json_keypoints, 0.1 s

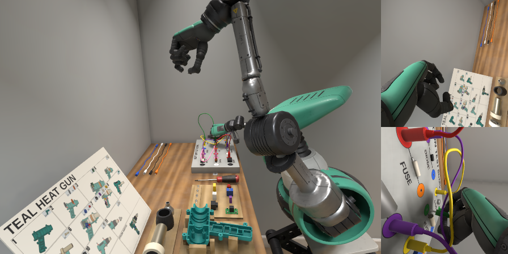R 394 -590 74, 17 -74 -66, 98 15 9, 1, tips 18 34 106, 18 57 108, 6 44 66, -10 42 59, -22 41 53. L 479 134 508, 34 20 -92, -72 68 -12, 13, tips 17 -27 107, 17 -66 107, 6 -44 75, -10 -40 66, -21 -39 59. Base. Camera 403 765 536, 10 -96 -27, -99 -9 -5
{"right": {"points": [373.8, -502.2, 152.4, 383.8, -592.1, 72.8, 404.9, -588.8, 74.6], "thumb": [17.5, 34.3, 106.2], "index": [18.5, 57.0, 107.8], "middle": [6.3, 44.3, 66.0], "ring": [-10.4, 42.2, 58.9], "little": [-21.8, 40.8, 53.5]}, "left": {"points": [438.8, 109.8, 618.0, 467.4, 145.0, 505.7, 491.1, 122.8, 509.5], "thumb": [17.4, -27.3, 106.7], "index": [17.3, -66.4, 107.4], "middle": [6.4, -43.5, 74.5], "ring": [-9.8, -40.0, 66.1], "little": [-21.3, -38.9, 59.4]}, "base": [0.0, 0.0, 0.000]}

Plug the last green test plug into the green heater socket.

{"right": {"points": [373.2, -503.1, 144.0, 384.0, -592.9, 64.4, 403.8, -589.8, 66.2], "thumb": [17.3, 37.5, 105.0], "index": [19.6, 53.7, 106.3], "middle": [6.3, 44.3, 66.2], "ring": [-10.5, 42.3, 58.7], "little": [-20.9, 40.0, 53.2]}, "left": {"points": [438.7, 109.8, 618.1, 467.4, 145.0, 505.9, 490.9, 122.9, 509.7], "thumb": [17.4, -26.9, 106.8], "index": [17.3, -66.8, 107.4], "middle": [5.6, -43.3, 74.8], "ring": [-9.8, -40.1, 65.7], "little": [-20.9, -39.1, 59.1]}}
